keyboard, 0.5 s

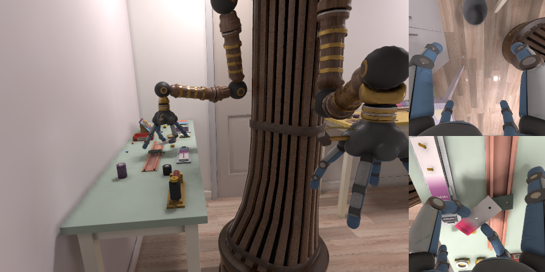R -220 386 1269, -1 100 1, -70 -1 71, 39, tips 0 -32 163, 137 0 165, 0 27 163, -136 0 166. L 353 299 494, 0 100 0, -74 0 67, 195, tips 0 110 179, 110 0 179, 0 -110 179, -110 0 179. Base. Camera 445, -1 27 96, 100 4 0

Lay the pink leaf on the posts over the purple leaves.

R> d65 s70 q34 x4 index 1 0 -1 ring 0 0 -1
